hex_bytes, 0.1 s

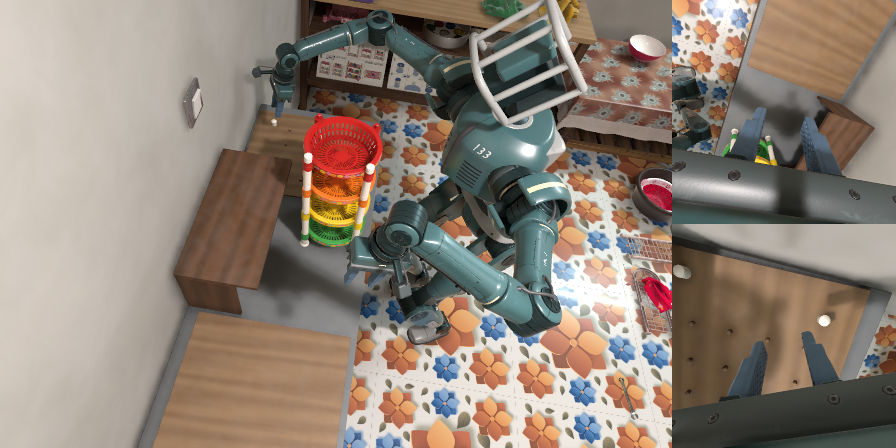R -121 1072 1176, -19 98 -6, -31 0 95, 40. L 112 802 403, -24 97 -1, -97 -24 -3, 40. Base. Camera 1219, 7 83 55, 100 -8 0

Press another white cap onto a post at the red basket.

7DF8D08B17E77FA88AA3E800800800800800800A39800800800
